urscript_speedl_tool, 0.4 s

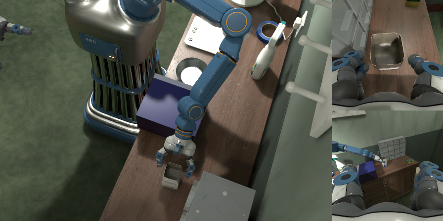R -459 933 642, 76 7 -65, -65 20 -73, 115, tips 0 -72 116, 15 70 117, -15 70 117. L 59 1215 344, -22 66 -71, -96 0 30, 79, tips 0 51 116, 15 -51 118, -15 -51 118. Camera 2117, 2 91 42, 100 -2 0

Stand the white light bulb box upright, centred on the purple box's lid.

speedl(in_tool([0.000, 0.000, 0.000, 0.00, 0.00, 0.00]), a=5) # right
rq_move(0) # right
set_thumb([0.000, 0.000, 0.000]) # right
set_index([0.000, 0.000, 0.000]) # right
set_middle([0.000, 0.000, 0.000]) # right
speedl(in_tool([-0.025, 0.001, 0.072, 0.00, -0.01, 0.00]), a=5) # left
rq_move(77) # left
set_thumb([0.000, 0.004, 0.000]) # left
set_index([0.000, -0.003, 0.000]) # left
set_middle([0.000, -0.005, -0.001]) # left
